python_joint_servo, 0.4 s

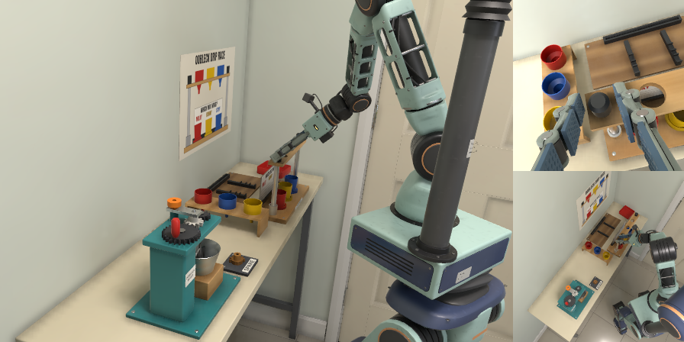R joints -39 25 -60 136 -80 -53 -131, 509 31 209, 58 40 -71, 56 -83 0, 38. Torso joints 365. Camera -479 879 621, 74 -57 -34, -59 -81 7
arm.servo_j([-0.679, 0.440, -1.040, 2.372, -1.394, -0.918, -2.288])
arm.gripper.move(0.038)
torso.move(0.365)

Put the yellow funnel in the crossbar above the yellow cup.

arm.servo_j([-0.876, 0.252, -1.134, 2.380, -1.570, -0.752, -2.123])
torso.move(0.366)
